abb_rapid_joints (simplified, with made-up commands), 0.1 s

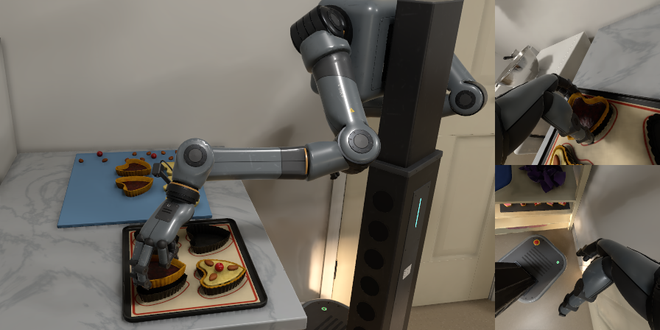R joints -55 11 -25 136 1 -76 1, 152 -183 782, -54 4 -84, 83 20 -52, 96, tips 17 -13 122, 29 106 123, 6 107 125, -18 107 121. L joints -42 16 47 107 9 -70 61, 43 713 874, 0 0 -100, 24 -97 0, 82, tips 16 4 124, 28 -94 125, 6 -94 124, -13 -42 60. Torso joints 727. Base. Camera -616 1225 1432, 60 -70 -38, -75 -67 4
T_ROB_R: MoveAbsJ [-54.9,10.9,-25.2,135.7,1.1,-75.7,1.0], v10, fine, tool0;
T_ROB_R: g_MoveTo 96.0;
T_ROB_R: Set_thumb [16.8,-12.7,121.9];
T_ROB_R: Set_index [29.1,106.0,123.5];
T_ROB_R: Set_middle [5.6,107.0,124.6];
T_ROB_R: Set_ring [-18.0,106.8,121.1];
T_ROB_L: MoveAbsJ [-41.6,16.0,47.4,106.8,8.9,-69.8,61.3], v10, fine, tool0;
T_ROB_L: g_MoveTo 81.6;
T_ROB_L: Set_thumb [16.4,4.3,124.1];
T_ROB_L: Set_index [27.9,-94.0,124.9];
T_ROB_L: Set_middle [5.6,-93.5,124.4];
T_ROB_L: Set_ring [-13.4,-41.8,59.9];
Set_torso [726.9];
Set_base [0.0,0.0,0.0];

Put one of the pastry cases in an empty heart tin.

T_ROB_L: MoveAbsJ [-41.0,15.5,46.8,105.3,7.9,-68.3,61.5], v80, fine, tool0;
T_ROB_L: g_MoveTo 66.8;
T_ROB_L: Set_thumb [16.9,0.2,124.9];
T_ROB_L: Set_index [28.1,-90.8,125.3];
T_ROB_L: Set_middle [5.6,-92.4,124.4];
T_ROB_L: Set_ring [-13.2,-41.0,59.5];
